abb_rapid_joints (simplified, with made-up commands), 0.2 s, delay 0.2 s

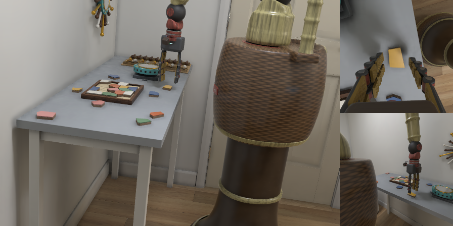R joints 44 21 43 105 1 11 72, 336 -288 52, 0 1 -100, -89 46 0, 53. Torso joints 309. Base. Camera 601 1467 457, -15 -94 -30, -99 13 10
MoveAbsJ [43.6,21.2,42.6,105.4,1.5,10.8,72.3], v10, fine, tool0;
g_MoveTo 52.5;
Set_torso [308.7];
Set_base [0.0,0.0,0.0];

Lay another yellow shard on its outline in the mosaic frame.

MoveAbsJ [43.4,23.5,43.5,103.8,1.6,9.2,72.4], v80, fine, tool0;
Set_base [0.0,0.2,0.0];
